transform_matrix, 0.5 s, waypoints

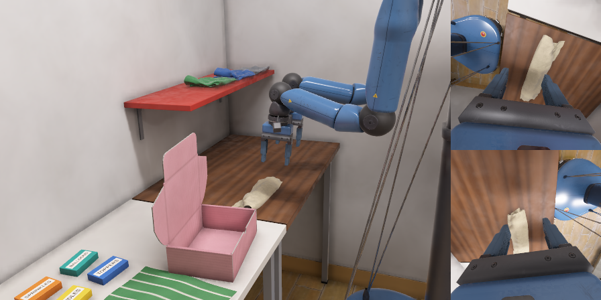R 456 -64 165, 7 1 -100, -99 -10 -7, 68. L 433 145 165, 7 6 -100, 99 10 8, 70. Base. Camera -29 1424 642, 43 -85 -31, -90 -44 -5
right matrix: 0.099 -0.992 0.073 0.456 -0.995 -0.099 0.007 -0.064 0.000 -0.073 -0.997 0.165; gripper: 0.068
left matrix: -0.104 0.992 0.070 0.433 0.993 0.101 0.057 0.145 0.049 0.076 -0.996 0.165; gripper: 0.070
base: 0.000 0.000 0.000

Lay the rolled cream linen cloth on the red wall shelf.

right matrix: 0.099 -0.994 0.055 0.450 -0.995 -0.099 0.007 -0.060 -0.002 -0.056 -0.998 0.152; gripper: 0.071
left matrix: -0.104 0.994 0.046 0.426 0.993 0.102 0.056 0.149 0.051 0.051 -0.997 0.152
